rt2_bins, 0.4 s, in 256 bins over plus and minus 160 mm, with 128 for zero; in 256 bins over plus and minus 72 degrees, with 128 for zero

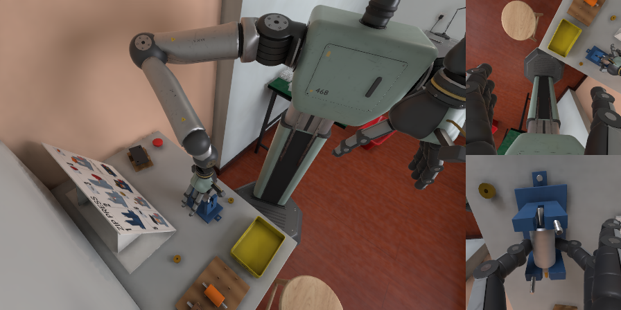R 345 -328 825, -1 0 -100, 91 -41 -1, 26, tips 0 -23 144, 23 84 143, 0 21 146, -23 78 144. L 409 39 1276, 0 0 -100, 0 -100 0, 126, tips 0 76 145, 23 -74 147, 0 -74 147, -23 -74 147. Base. Camera 746 -194 1560, -65 -9 -75, -28 95 13

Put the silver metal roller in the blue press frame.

0 128 128 106 128 128 128 233 128 128 128 128 128 128 128 128 128 128 128 128 128 128 128 128 128 128 0 128 128 128 128 128 128 128 128 128 128 128 128 128 128 128
